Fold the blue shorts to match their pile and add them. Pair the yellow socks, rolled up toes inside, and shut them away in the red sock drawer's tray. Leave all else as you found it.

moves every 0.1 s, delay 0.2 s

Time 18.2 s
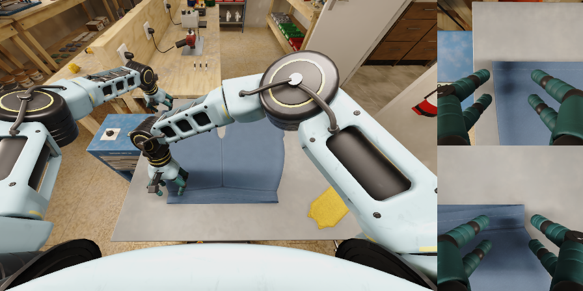C555 R461620289501597475400500498050t519467631i519533631m481533631r481467631e529533294 L432618388500594534600500501049t519533631i519467631m481467631r481533631e415549297 E500555

hold
hold
L501498497
R502499498
L501498497
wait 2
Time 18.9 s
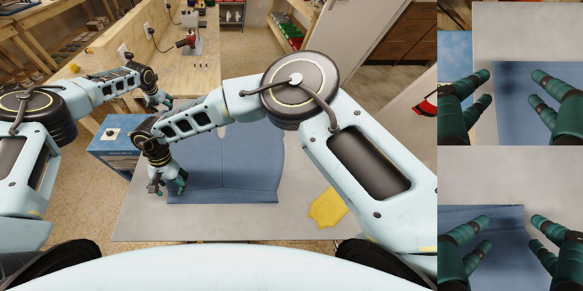C555 R461620289501597475400500498050t519467631i519533631m481533631r481467631e529533294 L432618388500594534600500501049t519533631i519467631m481467631r481533631e415549296 E500555

hold
R501502500 L501501498
R500504499 L501504498
R499508499 L501508498
R499510499 L500511499
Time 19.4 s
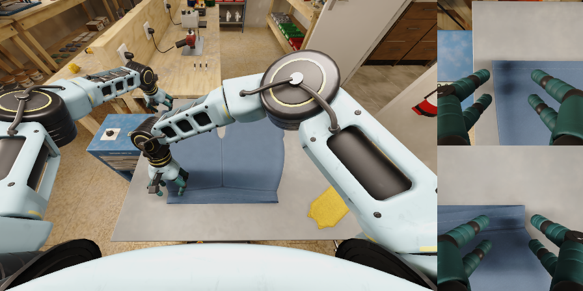C555 R461620289501597475400500498050t519467631i519533631m481533631r481467631e529533294 L432619388500594534600500501049t519533631i519467631m481467631r481533631e414549296 E500555

R499513499 L500514499
R499515500e496517502 L499515499
R498515500e499520503 L499515498
R499513499e499519503 L499514498
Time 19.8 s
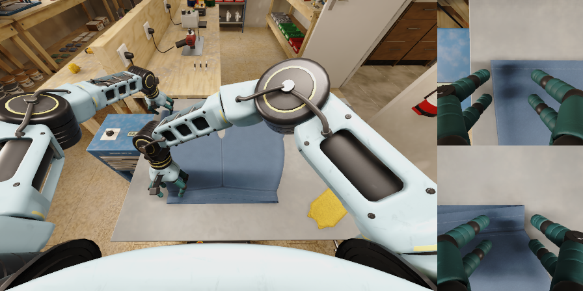C555 R460624289501597474400500498050t519467631i519533631m481533631r481467631e528535294 L431623388500594534600500501049t519533631i519467631m481467631r481533631e415551297 E500555

R499510499e499512501 L500511498
R500508499 L501508498
hold
hold
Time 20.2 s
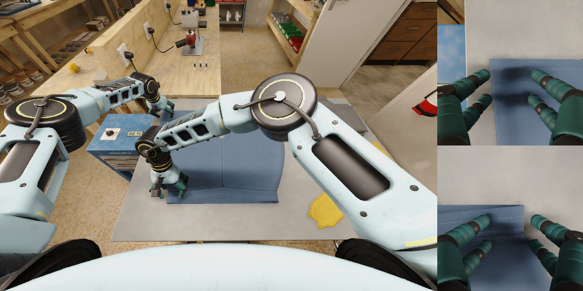C555 R459629289501597474400500498050t519467631i519533631m481533631r481467631e527541294 L431628388500594534600500501049t519533631i519467631m481467631r481533631e416554297 E500555

hold
R501500499 L501500499
R501501499
L501501499
R501502499 L501501498
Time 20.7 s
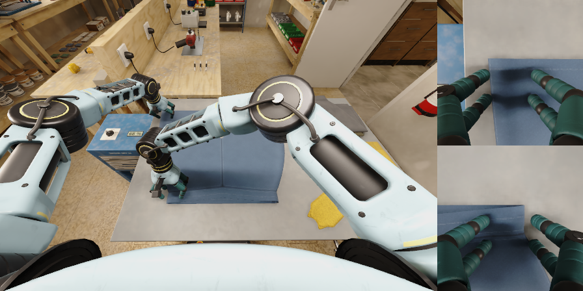C555 R459629289501597475400500498050t519467631i519533631m481533631r481467631e527542294 L431629388500594534600500501049t519533631i519467631m481467631r481532631e417555297 E500555

hold
Lr500501500
hold
hold
R502501499t500505500i500495500m500495500r500505500 L502500499t500495500i500505500m500505500r500495500
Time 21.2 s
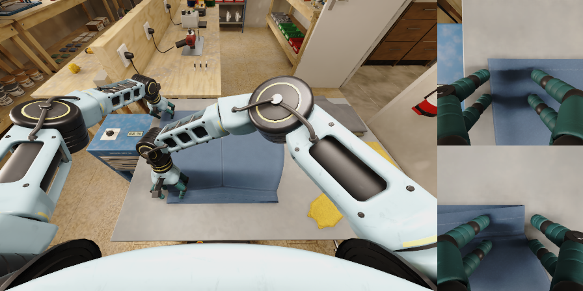C555 R459630289501597475400501498050t519467631i519533631m481533631r481467631e527542294 L431629388500594534600500501049t519533631i519467631m481467631r481532631e417555297 E500555

R503501499 L503500499
R504501499t500505500i500495500m500495500 L504500499t500495500i500505500m500505500
R504501499t500505500i500495500m500495500r500505500 L504500499t500495500i500505500m500505500r500495500
R504501499t500505500i500495500m500495500 L504500499t500495500i500505500m500505500
R505501499t500505500i500495500m500495500r500504500 L504500499t500495500i500505500m500505500r500496500
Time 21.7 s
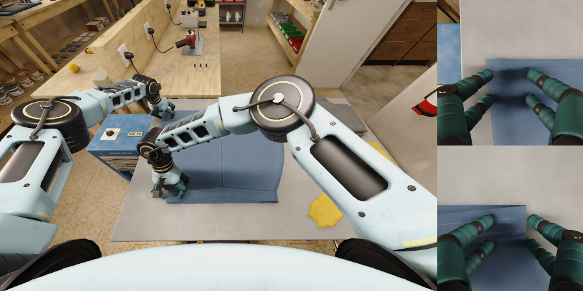C555 R460629289501597475400500498040t519472631i519529631m481530631r481470631e527542295 L432629388500594534600500501040t519528631i519472631m481472631r481529631e417555297 E500555

R505501499t500505500i500495500m500495500r500504500 L504500499t500495500i500505500m500505500r500496500
R505501499t500505500i500495500m500495500r500504501 L505500499t500495500i500505500m500505500r500496500
R505501499499500500500t500505500i500495500m500494500r500504501 L505500499t500494500i500505500m500505500r500496500
R505501499t500505500i500495500m500494500r500504501 L505500499t500495500i500505500m500505500r500501500
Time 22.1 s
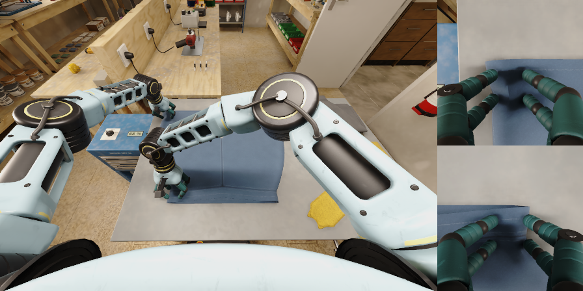C555 R461629289501597475400500498028t519479631i519523631m481525631r481474631e528541295 L433629388500594534600500502027t519522631i519478631m481477631r481525631e418555298 E500555

R504501499t500505500i500495500m500494500r500504500 L505500499t500494500i500505500m500505500
R504502499t500505500i500495500m500494500r500505500 L505500499t500494500i500505500m500505500
R505502499t500505500i500495500m500494500r500505500 L505500499t500494500i500505500m500505500r500502501
R505502499t500505500i500495500m500494499 L506500499t500494500i500505500m500506500
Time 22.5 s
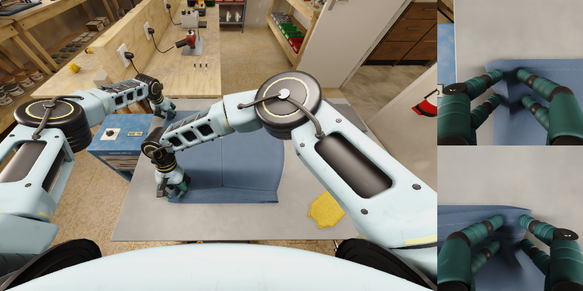C555 R462629289501597474400500498014t519486631i519516631m481520632r481479631e529541296 L434629388499594534600500501013t519514631i519484631m481482631r481524630e418555298 E500555

R505502499t500505500i500495500m500493499r500505500 L506500499t500494500i500505500m500506500
R505502499t500505500i500495500m500493499r500504500 L505500499t500494500i500505500m500506500
Rt500505500i500495500r500504500 L504500499t500494499i500505500m500506499
Rt500505500i500494500m500495500r500504501 Lt500494500i500505500m500507499
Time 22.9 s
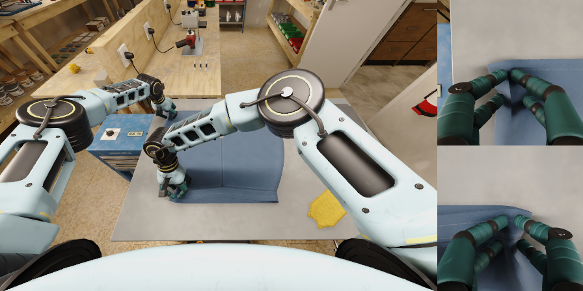C555 R463629289501597474400500498003t519492631i519511631m481514631r481484631e530540296 L436629388499594534600500501000t519506631i519490631m481487632r481525631e419555298 E500555

Rt500505500i500494500m500495500 Li500505500m500507499
Rt500506500i500494500m500495500r500504501 Li500507499
Ri500492499m500494500r500499500 Li500508499m500505500
Rm500494500r500499500 Li500509498m500505500
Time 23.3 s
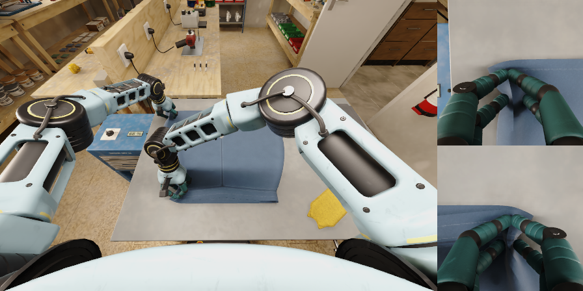C555 R464629289501597474400501498000t519495632i519508632m481511632r481486631e530540296 L436629388499594534600500501000t519504632i519491633m481492631r481525631e419555298 E500555

Rm500493499 Lm500505500
Rt500504498m500493499 Lt500491496i500512495m500507497r500493499
Rm500492499 Lt500481489i500528483m500522486r500475491
R502502499t500505497i500492496m500496498r500502499 Lt500472480i500540469m500533473r500462480
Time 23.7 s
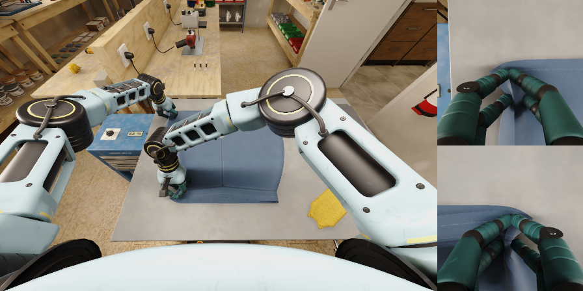C555 R464629289501597475400500498000t519496633i519508634m481507632r481484631e531540296 L436629388500594534600500501000t519504633i519492633m481497631r481524631e419555298 E500555

Rt500516491i500475486m500481489r500519492 Lt500470478i500544463m500532471r500462477
Rt500526484i500462473m500468477r500533481 Lm500531472
Rt500531478i500455462m500462468r500539473 Lm500531473
hold
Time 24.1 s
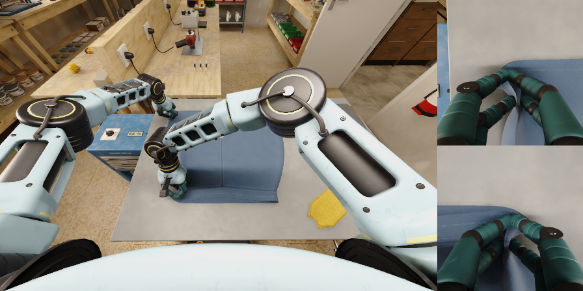C555 R464629289501597474400500498000t519497632i519507633m481504631r481487630e530540296 L436629388500594534600500501000t519502631i519493633m481502628r481519630e419555298 E500555

Rm500463468
R501500499
L500499499
R501499499
R501498499 L500498499
hold
R501498498t500525484i500461471m500468476r500532480 L501497499
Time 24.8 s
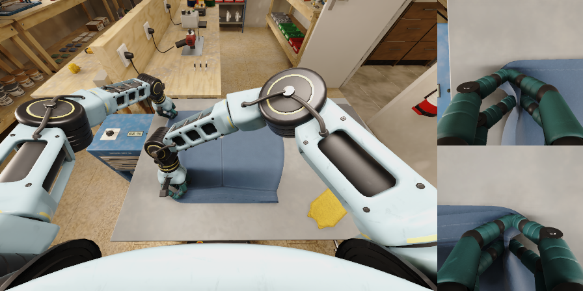C555 R464629289501597474400500498000t519498631i519507633m481504631r481487630e531540296 L436629388500594534600500501000t519502631i519493633m481502628r481519630e419555298 E500555

R501498498t500519489i500468480m500475484r500524488
Rt500516492i500473485m500481489r500519492
L501498499
R501499499
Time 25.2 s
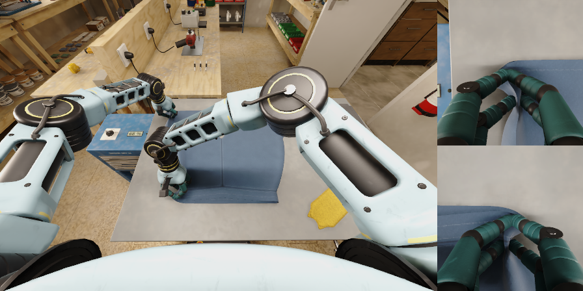C555 R464629289501597474400500498000t519497632i519507633m481504631r481487630e531540296 L436628388500594534600500501000t519502631i519493633m481502628r481519630e418555298 E500555

L501498499
R501498499r500519491 L501498498
R501498499 L501496498
R501497499 L501495498
R501496499 L501493499
R501495499 L501493499
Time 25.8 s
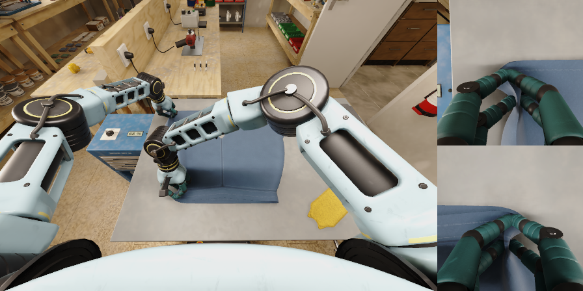C555 R464628289501597474400500498000t519497632i519507633m481504631r481487630e531539296 L436628388500594534600500501000t519502631i519493633m481502628r481519630e418554298 E500555

R501496499 L500494499e503496501
hold
L501498498
hold
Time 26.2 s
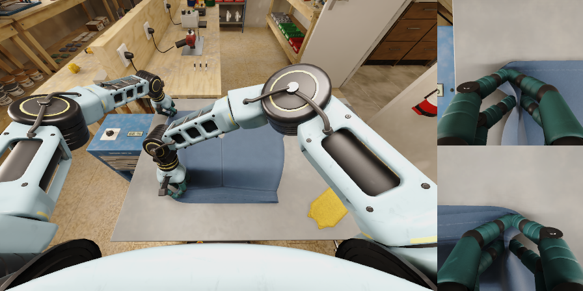C555 R464627289501597474400500498000t519497632i519507633m481504631r481487630e531539296 L436626388500594534600500501000t519502631i519493633m481502628r481519630e418553297 E500555

hold
hold
R501498498 L501494498
R501496498 L502489498
R501495499 L503484498
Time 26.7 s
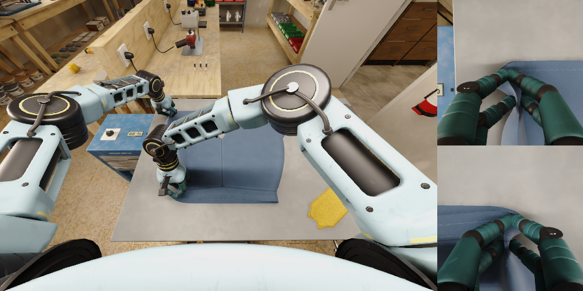C555 R464627289501597474400500498000t519497632i519507633m481504631r481487630e531539296 L436626388500594534600500501000t519502631i519493633m481502628r481519630e418553298 E500555

R502494499 L505481497
R502493499 L506477497
R502491499 L508472497
R503490499 L511469496
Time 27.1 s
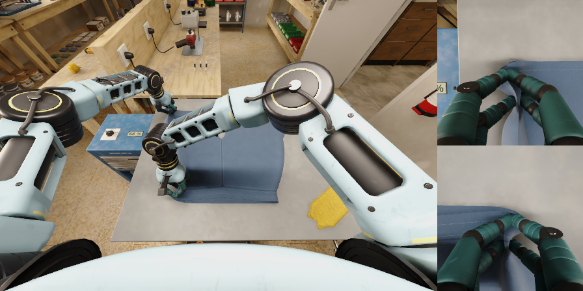C555 R464625289501597474400500498000t519497632i519507633m481504631r481487630e532538296 L437621388499594534600500501000t519502631i519493633m481502628r481519630e417550297 E500555

R503489498 L514466496
R504488498 L518465495
R505487499 L521465495e507482500
R506487500 L526465494
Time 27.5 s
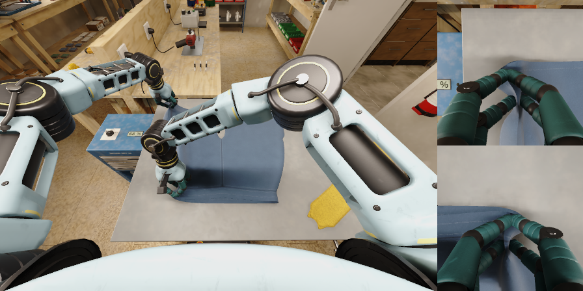C555 R465622289501597474400500498000t519497632i519507633m481504631r481487630e533536296 L441610387500594534600500501000t519502631i519493633m481502628r481519630e416545297 E500555

R506488499 L529467494
R506488499 L531470494
R507489499 L532473494500500500500
R507490499 L531477494
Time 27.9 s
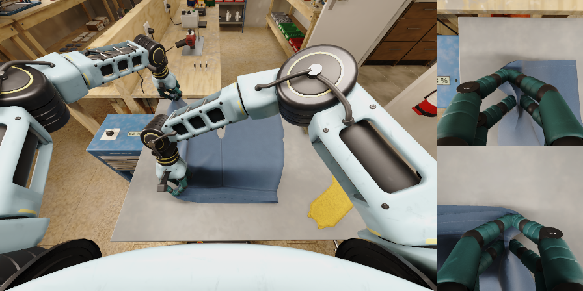C555 R466618289501597474400500498000t519497632i519507633m481504631r481487630e535533296 L449598386499594534600500501000t519502631i519493633m481502628r481519630e418539297 E500555

R507492498 L530480495
R506493499 L526484495
R505494499 L523488496
R504495499 L519491496
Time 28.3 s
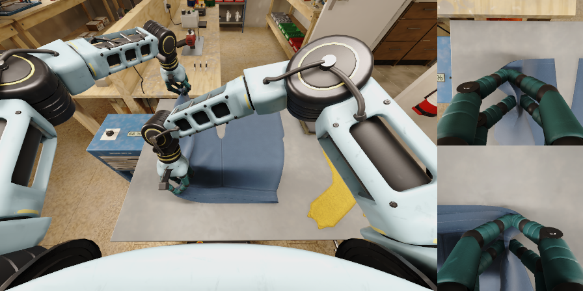C555 R468615289501597474400500498000t519497632i519507633m481504631r481487630e537530297 L460591384499594534600500501000t519502631i519493633m481502628r481519630e423535298 E500555

R504496499 L516493496
L510495497e509496501
hold
hold
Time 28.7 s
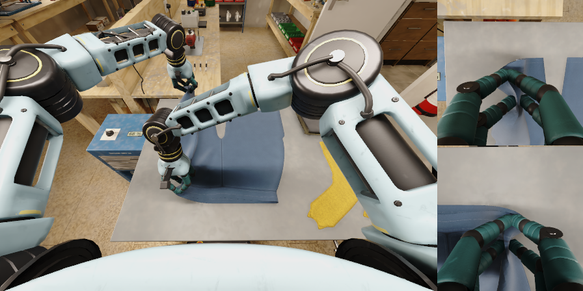C555 R470613289501597474400500498000t519497632i519507633m481504631r481487630e539529297 L467588383499594534600500501000t519502631i519493633m481502628r481519630e427533298 E500555

hold
hold
hold
hold
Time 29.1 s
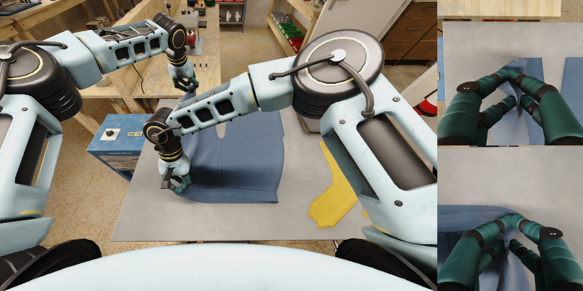C555 R470613289501597474400500498000t519497632i519507633m481504631r481487630e539529297 L467587383500594534600500501000t519502631i519493633m481502628r481519630e428533298 E500555

hold
hold
hold
hold
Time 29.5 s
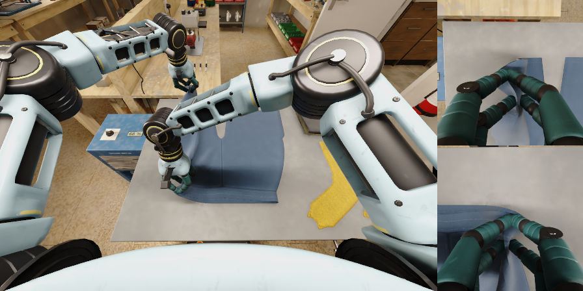C555 R470613289501597474400500498000t519497632i519507633m481504631r481487630e539529297 L467587383500594534600500501000t519502631i519493633m481502628r481519630e428533298 E500555

hold
hold
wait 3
B500499500
B501493500
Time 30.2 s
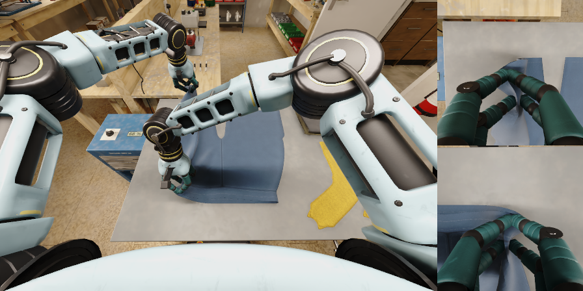C555 R470613289501597474400500498000t519497632i519507633m481504631r481487630e539529297 L467588383500594534600500501000t519502631i519493633m481502628r481519630e428533298 E500555

B503481500
B505468500
B506457499
B508448499
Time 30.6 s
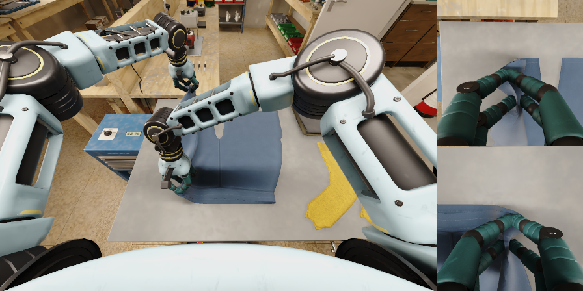C555 R471613289501597474400501498000t519497632i519507633m481504631r481487630e540529297 L468588384500594534600499501000t519502631i519493633m481502628r481519630e429533299 E500555

B509441500
B509437500
B509436499
B509438499
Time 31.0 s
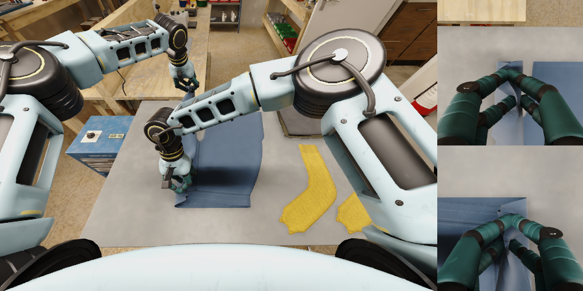C555 R470613289501597474400500498000t519497632i519507633m481504631r481487630e536529296 L467588383499594534600500501000t519502631i519493633m481502628r481519630e425533298 E500555

B509442499
B508449500
B506458500
L498499498 B505469500
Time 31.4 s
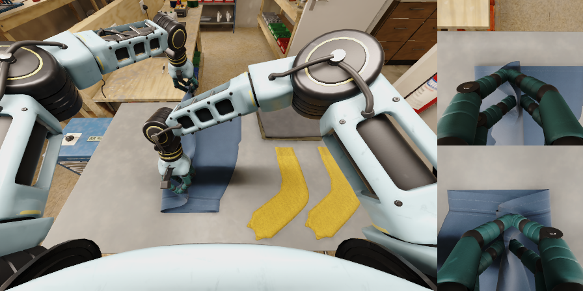C555 R469613289501597474400500498000t519497632i519507633m481504631r481487630e535529296 L466587383499594534600500501000t519502631i519493633m481502628r481519630e424533298 E500555

B503481500
hold
hold
hold
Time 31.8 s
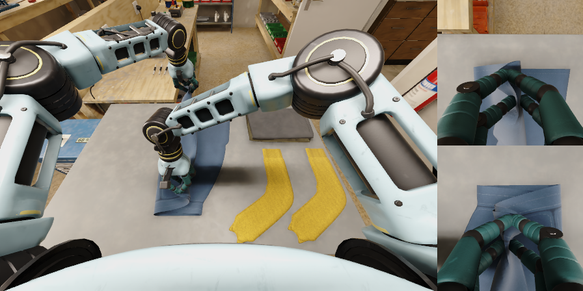C555 R469613289500597474400500498000t519497632i519507633m481504631r481487630e537529296 L466587383499594534600500501000t519502631i519493633m481502628r481519630e426532298 E500555

hold
hold
hold
hold
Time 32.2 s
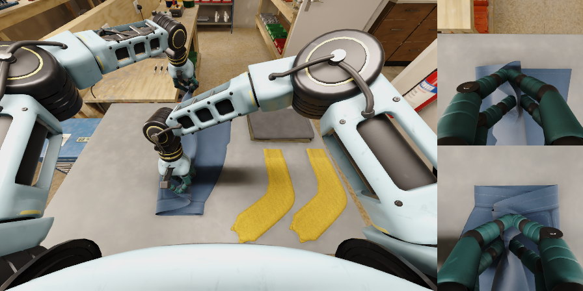C555 R470613289501597474400500498000t519497632i519507633m481504631r481487630e540529297 L467587383500594534600500501000t519502631i519493633m481502628r481519630e428533299 E500555

hold
R498495498500500502500 L498497498
R495490497500500503500 L497494497500500501500
R493486496500500505500 L495491497
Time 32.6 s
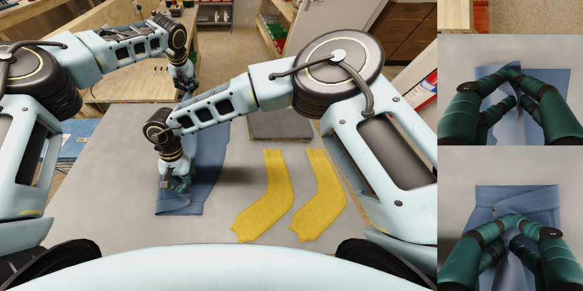C555 R470613289501597474400500498000t519497632i519507633m481504631r481487630e539529297 L467587383500594534600500501000t519502631i519493633m481502628r481519630e428533298 E500555

R491484495500500506500 L493490496500500502500
R489481495500500508500 L491489496500500502500
R487479494500500509500 L490488495500500503500
R484476493500500511500 L488486495500500503500
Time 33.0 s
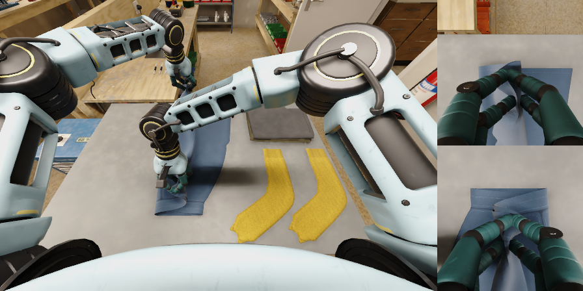C555 R467608288495596474400494498000t519497632i519507633m481504631r481487630e540527297 L465585383498594534600501501000t519502631i519493633m481502628r481519630e426531298 E500555

R482475492500500512500 L486486495500500504500
R479476492500500514500e506492498 L485486495500500504500
R478478491500500515500e505489497 L484487495500500505500
R477481491499500516500e504488496 L483489494500499505500
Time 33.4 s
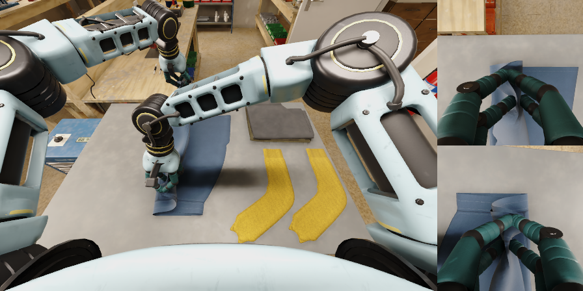C555 R459599285480595474402479498000t519497632i519507633m481504631r481487630e543524296 L459580381494594534600506501000t519502631i519493633m481502628r481519630e423528296 E500555

R477484491499500517500t500518490i500471483m500478487r500521490e503490496 L483491494500499505500
R478489491499500517500t500520488i500467479m500474483r500525487e501493497 L484494495500500505500
R479494492500500516500t500523486i500464475m500471480r500529484e500496498 L484496495499500505500
R480498493500500514500t500525484i500461471m500468476r500532481e497498498 L486499496
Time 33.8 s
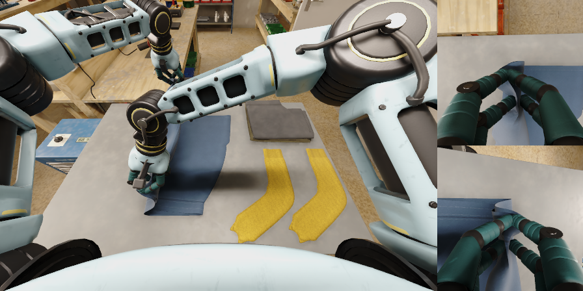C555 R452594283465590473407463498000t519497632i519507633m481504631r481487630e543520295 L454577380489593535599511502000t519502631i519493633m481502628r481519630e421527295 E500555

R482503493500500512500t500527481i500458467m500465472r500535477e495501499 L487501496500500503500
R485505493500500511500t500529479i500455462m500462468r500538474e495504501 L489503497500500502500
R487506494500500509500 L491503497500500502500
R490506495500500508500 L494504497
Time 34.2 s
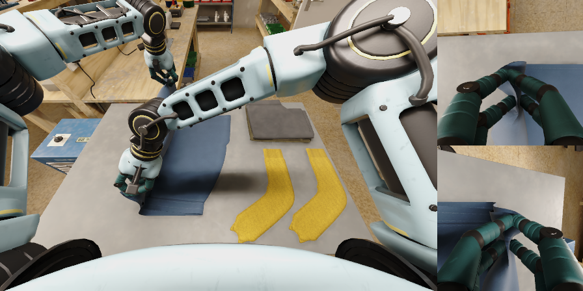C555 R443594280450582473415447498000t519498631i519507633m481504631r481488630e542519294 L448577379485593534599515502000t519502631i519493633m481502628r481519630e418526293 E500555

R492506496500500506500t500527482i500457466m500464471r500535477 L495503497
R494506497500500505500t500524484i500460470m500467475r500532480 L496503498500500501500
R495506497500500504500t500519489i500467479m500474483r500524487 L496503498
Rt500515492i500473485m500480488r500518492 L498502498500500501500
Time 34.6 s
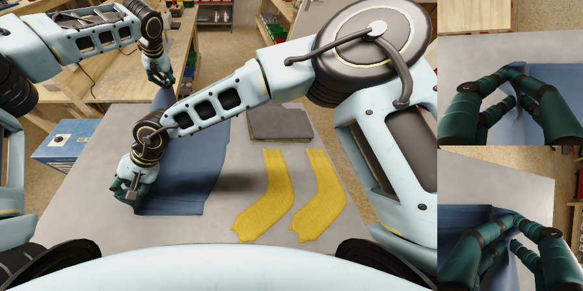C555 R440596279443578473419441498000t519498631i519507633m481504631r481488630e541522295 L445579379484593534599516501000t519502631i519493633m481502628r481519630e416527293 E500555

hold
hold
hold
hold
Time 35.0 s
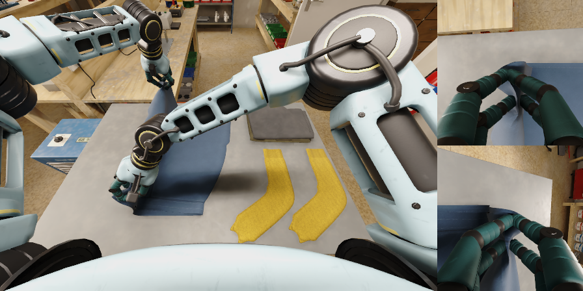C555 R439597279442577473421439498000t519498632i519508634m481505631r481488630e540523295 L444580378483593534599517501000t519502631i519493633m481502628r481519630e416527293 E500555

hold
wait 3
L500494498
R501499499 L498489497
R500498499 L495483497
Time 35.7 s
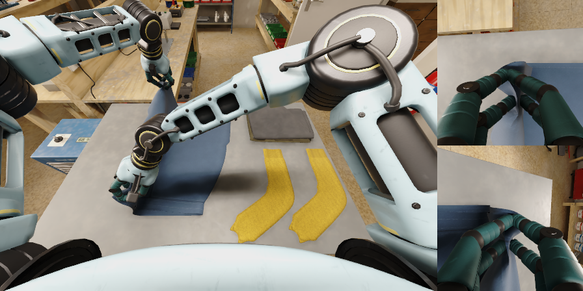C555 R439597279442577473421439498000t519498632i519508634m481505631r481488630e540523295 L444580378483593534598517501000t519502631i519493633m481502628r481519630e416527293 E500555

L492480497
R500497499 L488478497
L484478496
R500497499 L481484497
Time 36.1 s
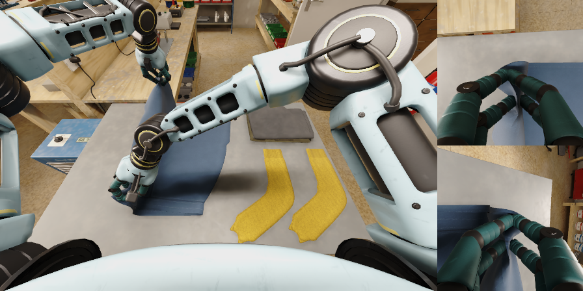C555 R438597279442577473421439498000t519498632i519508634m481505631r481488630e540523295 L441573378483593534599517501000t519502631i519493633m481502628r481519630e414525291 E500555

R500497499 L479491497e492497494
R500497500 L478496498
R501497500 L479497499
R501497499 L482498499
